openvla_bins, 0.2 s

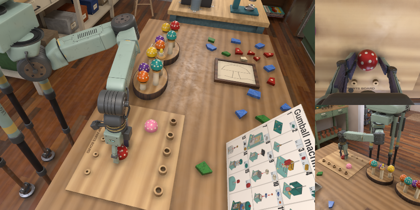R -137 166 755, -5 70 71, -21 69 -70, 63. Base. Camera 689, 5 -70 -71

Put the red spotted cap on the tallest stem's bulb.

128 128 128 128 128 128 103 128 128 128
